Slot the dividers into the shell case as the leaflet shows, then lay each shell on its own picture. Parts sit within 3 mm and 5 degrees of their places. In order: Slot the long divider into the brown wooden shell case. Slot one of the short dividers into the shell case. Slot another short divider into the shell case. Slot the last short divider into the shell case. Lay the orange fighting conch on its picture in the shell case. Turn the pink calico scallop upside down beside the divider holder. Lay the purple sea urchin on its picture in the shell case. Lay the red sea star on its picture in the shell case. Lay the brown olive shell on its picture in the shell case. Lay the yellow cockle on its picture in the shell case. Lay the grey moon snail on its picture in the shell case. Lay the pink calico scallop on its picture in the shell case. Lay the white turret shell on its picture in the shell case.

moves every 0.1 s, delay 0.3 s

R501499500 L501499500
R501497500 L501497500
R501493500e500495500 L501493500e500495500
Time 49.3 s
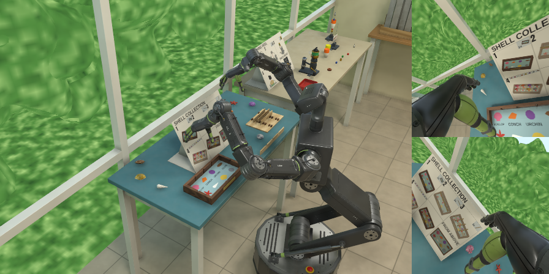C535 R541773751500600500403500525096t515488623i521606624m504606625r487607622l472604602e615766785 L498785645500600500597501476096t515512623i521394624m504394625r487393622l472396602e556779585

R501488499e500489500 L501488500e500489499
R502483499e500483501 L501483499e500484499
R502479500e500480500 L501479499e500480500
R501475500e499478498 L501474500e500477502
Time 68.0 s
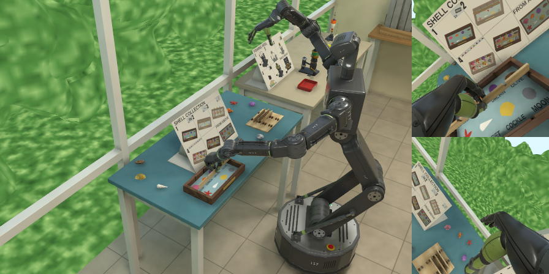C535 R581723791500600500403500524096t515488623i521606624m504606625r487607622l472604602e655717825 L516833647503600502577499436001t515462625i524445626m506448626r490458558l478459553e602768608

hold
Lt499492498i500503499m500506497
hold
hold
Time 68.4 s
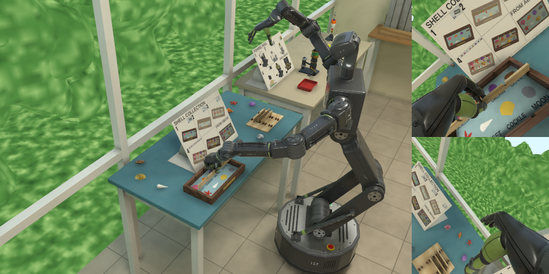C535 R581723791500600500403500524096t515488623i521606624m504606625r487607622l472604602e655717825 L516834646503600504575500434001t515462625i524445626m506448626r490458558l478459553e602769609

L502500500
L501502500
L501503500
L501503501
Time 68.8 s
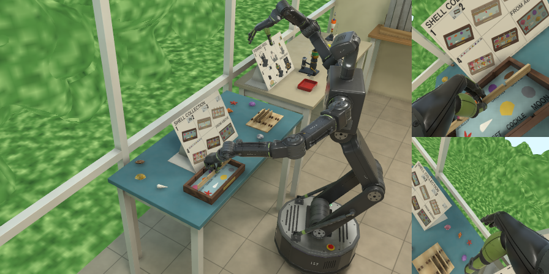C535 R581723791500600500403500524096t515488623i521606624m504606625r487607622l472604602e655717825 L516834646503600504575500434001t515462625i524445626m506448626r490458558l478459553e602769609

L501504501
L501498500
L502498500
L501499501
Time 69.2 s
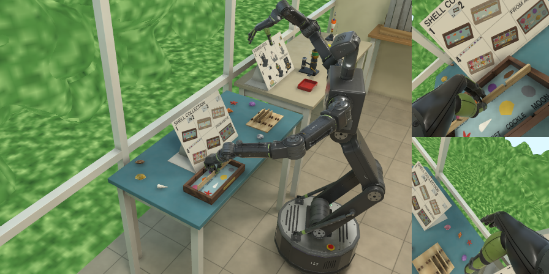C535 R581723791500600500403500524096t515488623i521606624m504606625r487607622l472604602e655717825 L516835646503600504575500434001t515462625i524445626m506448626r490458558l478459553e602769609

hold
hold
hold
L501496501
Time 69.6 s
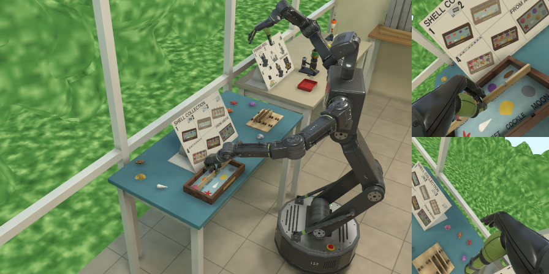C535 R581723791500600500403500524096t515488623i521606624m504606625r487607622l472604602e655717825 L516835646503600504575500434001t515462625i524446625m506448626r490458558l478459553e602769609

L501493501
hold
L502497500
L502498500
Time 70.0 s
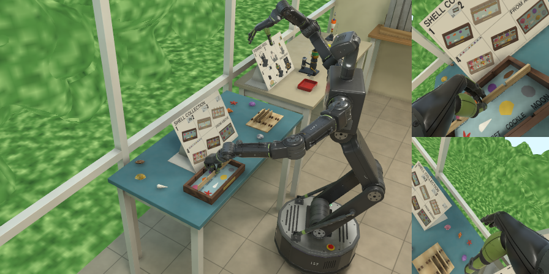C535 R581723791500600500403500524096t515488623i521606624m504606625r487607622l472604602e655717825 L516835646503600503575500434001t515462625i524446625m506448626r490458558l478459553e602769609

hold
hold
L501499500500499499500
L500499501499498499500
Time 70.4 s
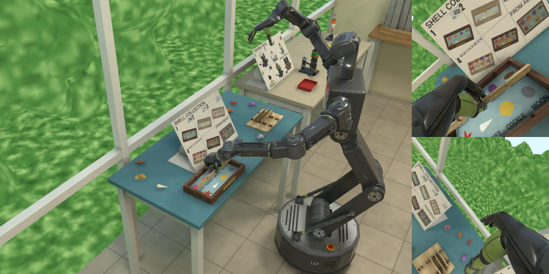C535 R581723791500600500403500524096t515488623i521606624m504606625r487607622l472604602e655717825 L516833646503600504575500434001t515462625i524446625m506448626r490458558l478459553e602769608

L500498501498498499500
L501498501
hold
hold
hold
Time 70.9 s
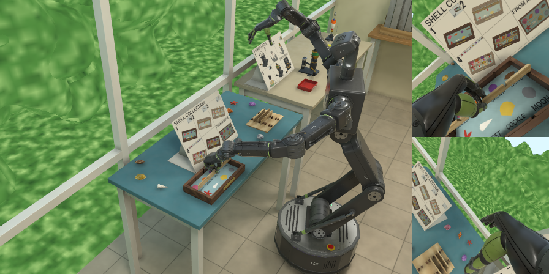C535 R581723791500600500403500525096t515488623i521606624m504606625r487607622l472604602e655717825 L516833646505600502576498435001t515462625i524446625m506448626r490458558l478459553e601768609

L501499501
L501501501
L501502501
L501503501
L501504501
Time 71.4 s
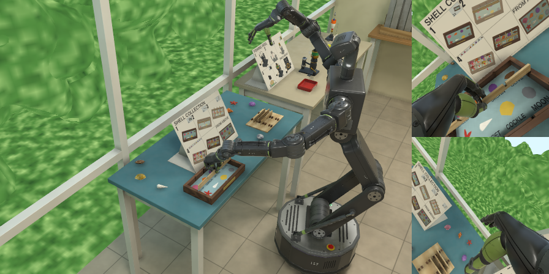C535 R581723791500600500403500524096t515488623i521606624m504606625r487607622l472604602e655717825 L516834646505600502576498435001t515462625i524446625m506448626r490458558l478459553e601768609

L502504500
L502504500
L501504500
L501504501
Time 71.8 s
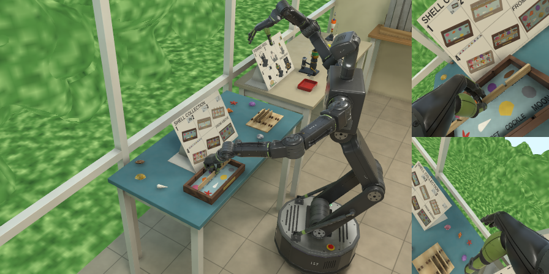C535 R581723791500600500403500524096t515488623i521606624m504606625r487607622l472604602e655717825 L516836647505600502576498435001t515462625i524446625m506448626r490458558l478459553e601769610

L501504501
L501504501
L501504501
L502505500
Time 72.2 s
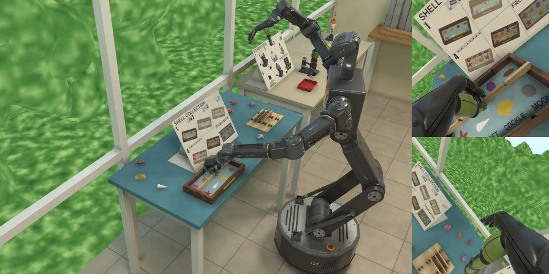C535 R581723791500600500403500524096t515488623i521606624m504606625r487607622l472604602e655717825 L516838647505600502576498435001t515462625i524446625m506448626r490458558l478459553e601770610

L502504500
L501504501
L501504501
L501503500
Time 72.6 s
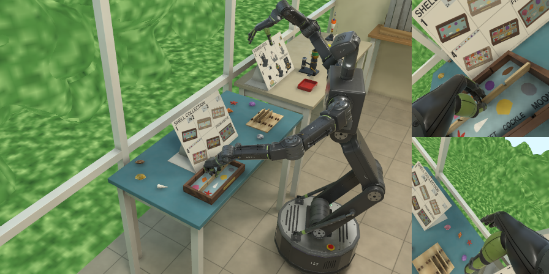C535 R581723791500600500403500524096t515488623i521606624m504606625r487607622l472604602e655717825 L516841646505600502576498435001t515462625i524446626m506448626r490458558l478459553e601772611

hold
L501498500
hold
hold
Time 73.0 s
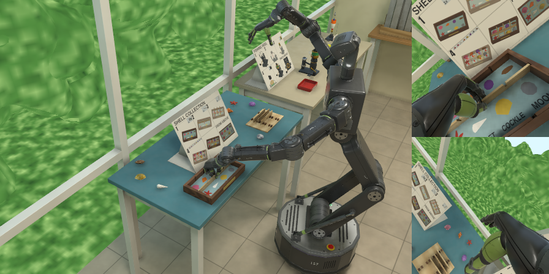C535 R581723791500600500403500524096t515488623i521606624m504606625r487607622l472604602e655717825 L516842647505600502576498435001t515462625i524446626m506448626r490458558l478459553e600773611

hold
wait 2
Lt500493498i499502499m500503498
Lt500498500i500501500m500501500
L502499501t500501500i500499500m500499500
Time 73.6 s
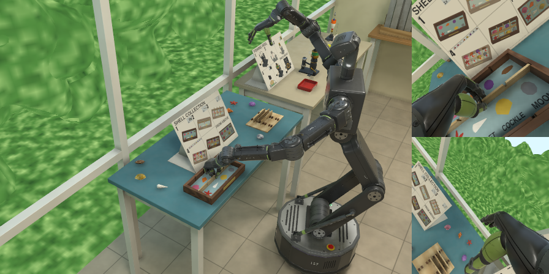C535 R581723791500600500403500524096t515488623i521606624m504606625r487607622l472604602e655717825 L516842647505600502576498435001t515462625i524445625m506448626r490458558l478459553e600773611

Lt500504500i500496500m500497500
Lt500505500i500494500m500493500
Lt500508499i500492500m500489499r500500503l500500502
Lt500504499i500495500m500493500r500501504
Li500498500l501502504
Lt500499500l501502503
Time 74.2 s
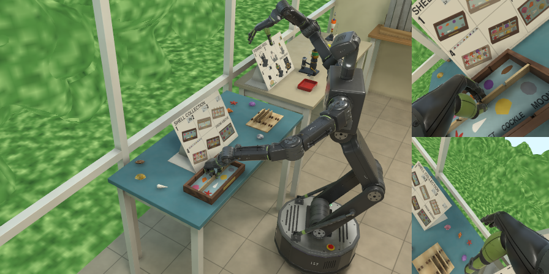C535 R581723791500600500403500524096t515488623i521606624m504606625r487607622l472604602e655717825 L516843647505600502576498435008t515466625i524442625m506444626r490458558l478459553e601773611

L501498500t500499500r500500502l500500503
L501496500r500500502l500500502
L501488500r500500502l500500502
L502479502r500500502
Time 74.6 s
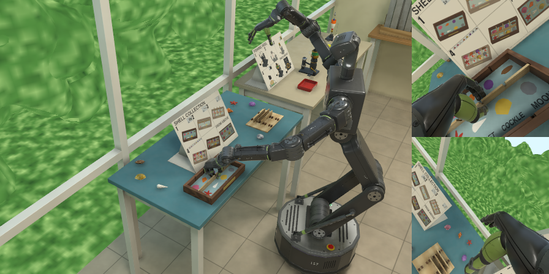C535 R581723791500600500403500524096t515488623i521606624m504606625r487607622l472604602e655717825 L516843647505600502576498435017t515470624i524437626m506437626r490459562l479460556e601773611

L506471510r500500502
L512469520l501500501
L521479534499499500500
L528491545r500501501
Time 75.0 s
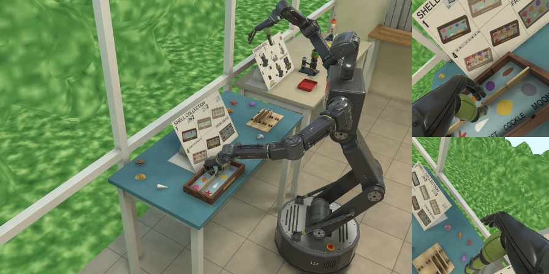C535 R581723791500600500403500524096t515488623i521606624m504606625r487607622l472604602e655717825 L516838647505600502576498435017t515469625i524438626m506437626r490459564l478461559e601771610

L530496551500499500500e499491500
L530497552500498500500
L531498552500498500500
L531498552
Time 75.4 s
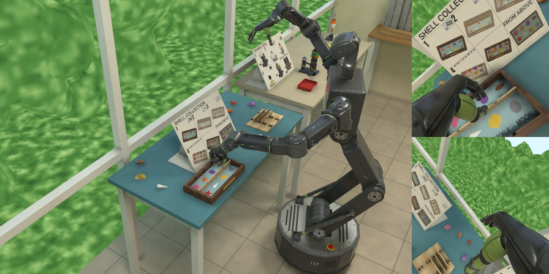C535 R581723791500600500403500524096t515488623i521606624m504606625r487607622l472604602e655717825 L524829661504600501577497436017t515469625i524438626m506437626r490459566l479461559e603766606

L531498552500499501500
L531498551500498501500
L531498551e483502525
L530497552500499500500e481503531
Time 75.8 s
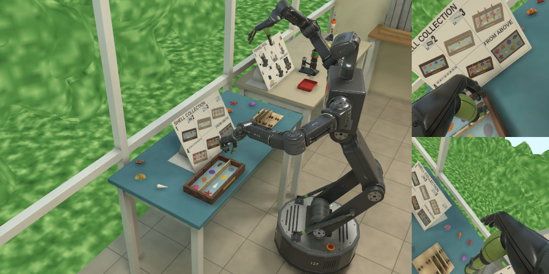C535 R581723791500600500403500524096t515488623i521606624m504606625r487607622l472604602e655717825 L537829683504600501578498438017t515469625i524438626m506437626r490460566l479461560e600764610

L530497552500498500500e481505535
L531499551500498500500e482506538
L530498551500499501500e483505542
L530498551500499501500
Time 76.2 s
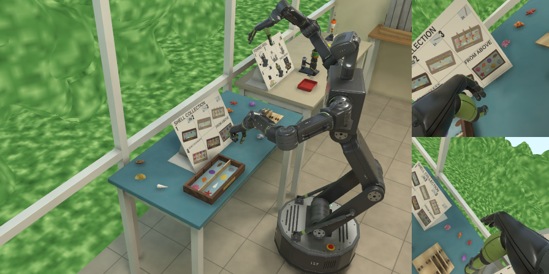C535 R581723791500600500403500524096t515488623i521606624m504606625r487607622l472604602e655717825 L550828706502600501579499439017t515469625i524438626m506437626r490460566l479461560e593765620

L531498550500499501500
L531498550500499501500
L530497551e494504555
L530497551500499501500e498503557
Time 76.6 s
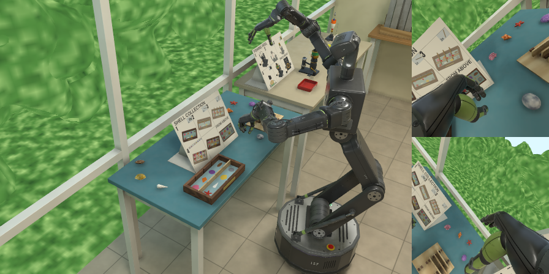C535 R581723791500600500403500525096t515488623i521606624m504606625r487607622l472604602e655717825 L563828729502600501581499441017t515469625i524438626m506437626r490460566l479461560e586768638

L530498550500498501500e503504558
L530498550e508505558
L529499548500499501500e512504555
L527501544500499501500e516512549
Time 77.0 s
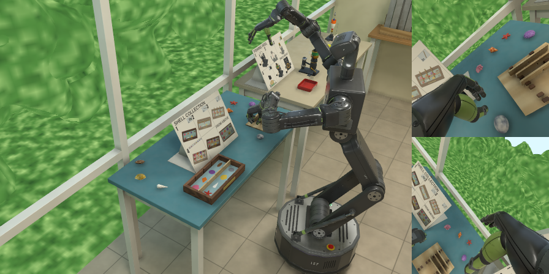C535 R581724791500600500403500525096t515488623i521606624m504606625r487607622l472604602e655717825 L576827752501600501582500442017t515469625i524438626m506437626r490460566l479461560e584770662

L521506533e517519537
L513509520e513517522
L506508509e508512511
L503506502e505511504
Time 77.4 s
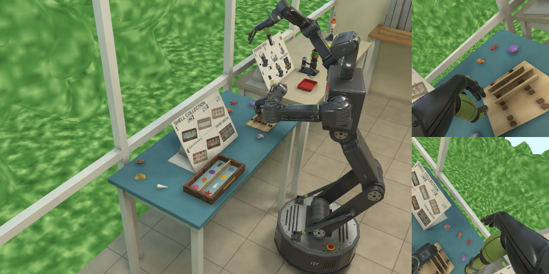C535 R581724792500600500403500525096t515488623i521606624m504606625r487607622l472604602e655717825 L589828774500600500583500444017t515469625i524438626m506437626r490460566l479461560e589773686

L501502500
L501500499
hold
hold
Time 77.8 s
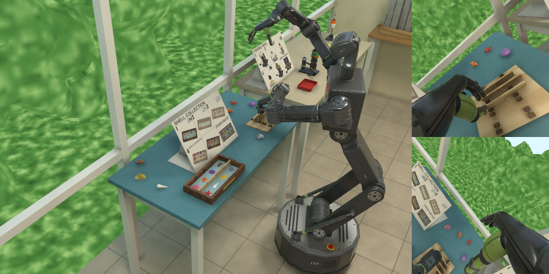C535 R581723791500600500403500524096t515488623i521606624m504606625r487607622l472604602e654716825 L592832780500600500583500444017t515469625i524438626m506437626r490460566l479461560e593779691

L500499499500499500500
Lt500498500i500502500m500502500
L501502499t500495499i499503499m500503499r500500499
L500507499t501492498i499504499m500504498r500500497l500500497
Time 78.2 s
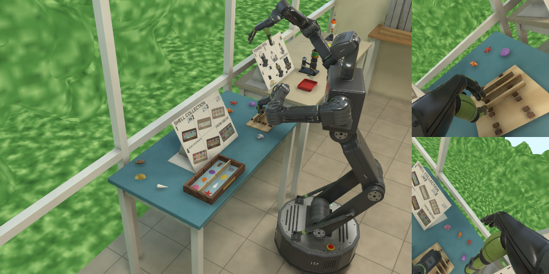C535 R581723791500600500403500524096t515488623i521606624m504606625r487607622l472604602e655717825 L592832780500600500583500444017t515469625i524438626m506437626r490460566l479461560e593780691

L500511499t500499500i500501500m500500499r500499500l500501500
L500512499t500502501i500499501r500500501l500500501e504511500
L501511499m500498501e505514499
L500508499i500499500e505513499
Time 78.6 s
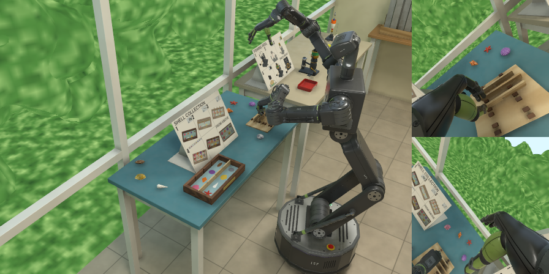C535 R581723791500600500403500525096t515488623i521606624m504606625r487607622l472604602e655717825 L592834780500600500584500445010t515465624i523440625m506440625r490460565l479461559e594781692

L500506499t500501500e504509499
L501505499
L501505499
L501506499
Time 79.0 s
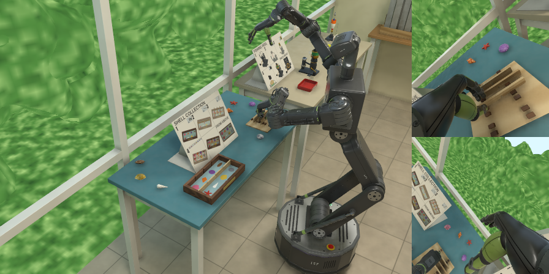C535 R581723791500600500403500524096t515488623i521606624m504606625r487607622l472604602e655717825 L592839780500600500583500445013t515467625i523439626m506439625r490460566l479461560e595786691

L501507498
L501508498
L500508498m500496502
Lm501494503
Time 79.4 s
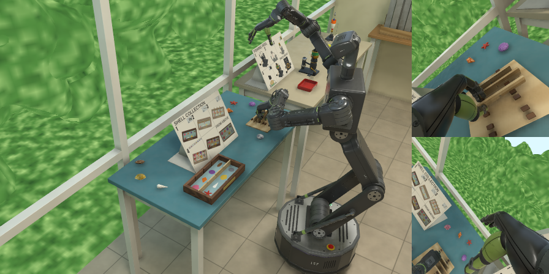C535 R581723791500600500403500524096t515488623i521606624m504606625r487607622l472604602e655716825 L592841780499600500583501445012t515467625i524439625m506442624r490460566l479461560e596788691

hold
Lm501492504
hold
Lm501491505
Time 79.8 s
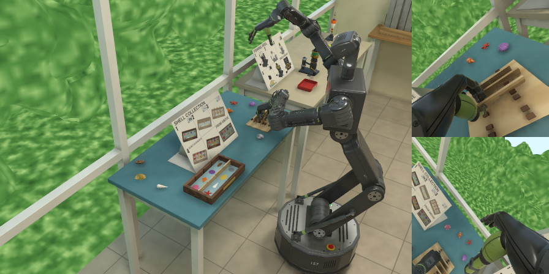C535 R581723791500600500403500524096t515488623i521606624m504606625r487607622l472604602e654717825 L592841781498600501583502445011t515467625i524439625m506444623r490460566l479461560e596788691

Lm501490505
Lm501489505
Lm501488505
hold
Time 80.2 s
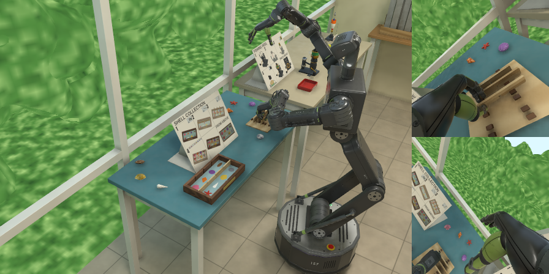C535 R581723791500600500403500524096t515488623i521606624m504606625r487607622l472604602e654717825 L592841780498600501583502445011t515467625i524439625m506443624r490460566l479461560e596788691

Lm501487505
hold
L500505499499500499500m501486504
L500500499500500500500
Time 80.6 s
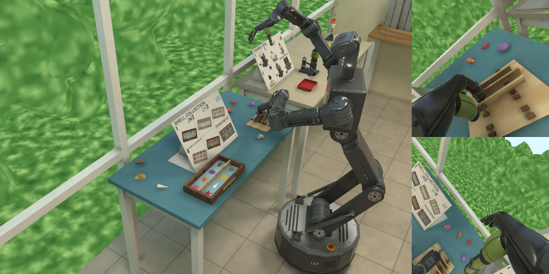C535 R581723791500600500403500524096t515488623i521606624m504606625r487607622l472604602e654717825 L592841780498600501583502445011t515467625i524439625m506442625r490460566l479461560e596788691

L501499499501500501500m500487504
L501499498503500504500e501506496
L501500496504500506500m500490503
L501501495505500506500e502512492
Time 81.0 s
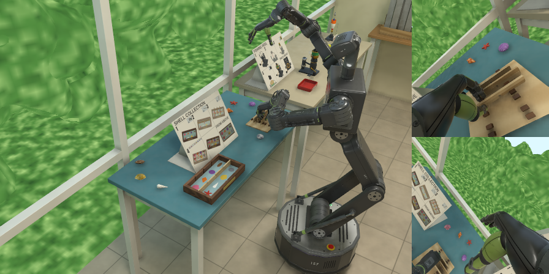C535 R581724791500600500403500525096t515488623i521606624m504606625r487607622l472604602e654717825 L592841780497600501583503445013t515467625i524439625m506438626r490460566l479461560e596788691

L500501496504500505500m501493501e503512494
Lm501495501
Lm500497500
Lm500499500
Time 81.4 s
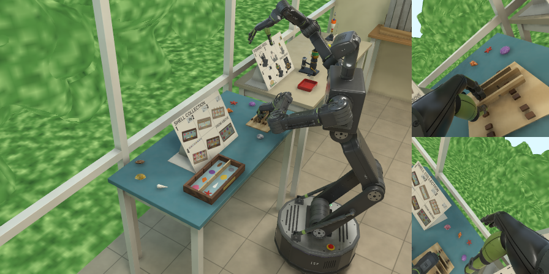C535 R581723791500600500403500525096t515488623i521606624m504606625r487607622l472604602e654717825 L593841780489599507583513445016t515467624i524439625m506433628r490460566l479461560e597791689

Lm500499500
Lm500500499
Lm500501500
Lm499501500
Lm499502500
hold
Lm500502499
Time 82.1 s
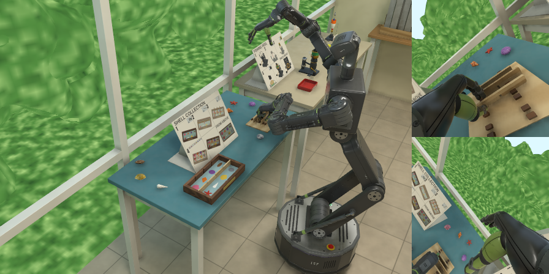C535 R581724791500600500403500524096t515488623i521606624m504606625r487607622l472604602e654717825 L592841780488599508583515446015t515467625i524439625m507436626r490460566l479461560e597793688

Lm500502499
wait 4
L501499497
hold
hold
hold
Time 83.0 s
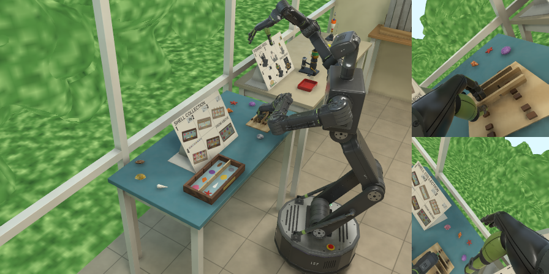C535 R581723791500600500403500524096t515488623i521606624m504606625r487607622l472604602e654717825 L592841780488599508583515446013t515467625i524439625m506439625r490460566l479461560e597793688

hold
L501499497e502505499
L501500497e504509498
L501501498e505509498
L500501499500500500500e504506499
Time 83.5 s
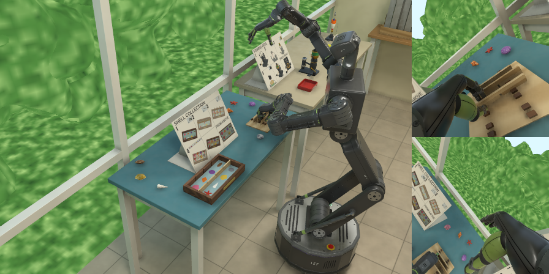C535 R581723791500600500403500524096t515488623i521606624m504606625r487607622l472604602e654717825 L592841779488599508583515446013t515467625i524439625m506439625r490460566l479461560e597793687

L500502499
hold
L501499499
Lm501500500
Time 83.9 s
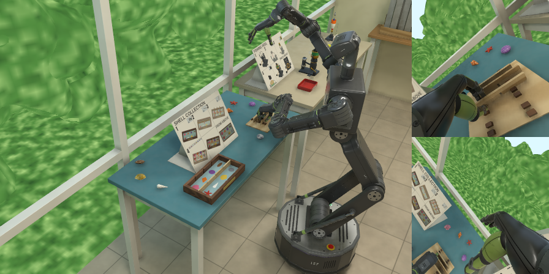C535 R581723791500600500403500524096t515488623i521606624m504606625r487607622l472604602e655716825 L592842779488599508583514445013t515467625i524439625m506439625r490460566l479461560e599796686

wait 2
Lm500500501
hold
Lt500497500i500502500m500502501
Lt500495500i500505500m500506500
L500500499t500495500m500506499
Lt500495500i500505500m500507499
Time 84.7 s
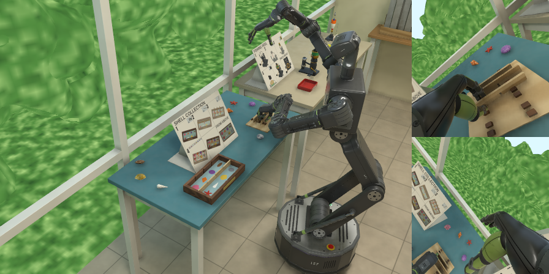C535 R581724791500600500403500524096t515488623i521606624m504606625r487607622l472604602e654717825 L592842779488599508583514445013t515467625i524439625m507439626r490460566l479461560e599797686

Lt500495500i500505500m500506500
Lt500500499i500505500m500501500
Lt500495498i500501499m499502498
Lt501490496i499502498m499504497r500500498l500500498
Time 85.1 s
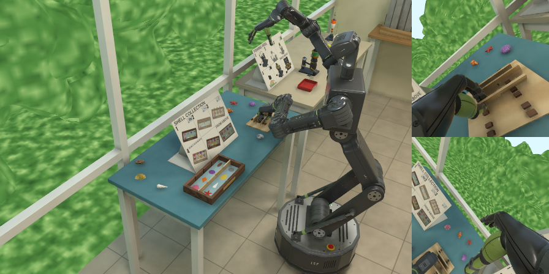C535 R581724791500600500403500525096t515488623i521606624m504606625r487607622l472604602e655716825 L592842779488599508583514445003t515463625i524444625m507445626r490460566l479461560e599797686

Lr500500497l501500497
Lt501491498
Lt500493498i499503499r500500497l501500497
Li499504499r500500497
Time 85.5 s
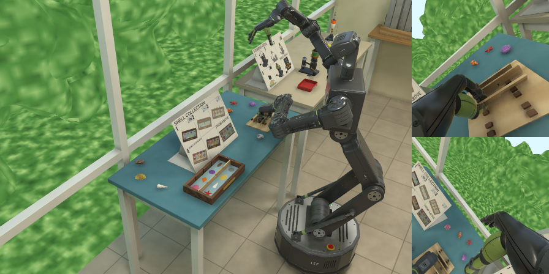C535 R581724791500600500403500524096t515488623i521606624m504606625r487607622l472604602e655716825 L592842779488599508583514445002t515462624i524446625m506446625r490460566l479461560e599797686

L501492499l500500498
L500483499r500500497l500500498
L500472497
L498464494500499500500r500499498l500499498
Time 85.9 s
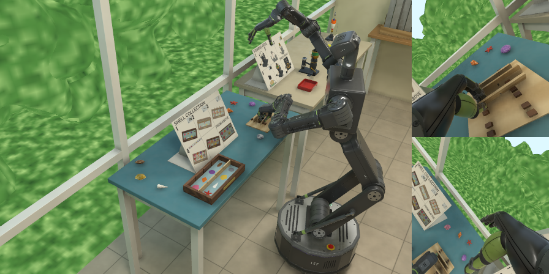C535 R581723791500600500403500524096t515488623i521606624m504606625r487607622l472604602e655716825 L592842779488599508583514445001t515461624i523445625m506445626r490460562l479461556e599797686

L491469481499495499500
L483480464499490498500e488491478
L477490453499486498500r500499499l500499499e488496468
L475496448499485498500e491500464
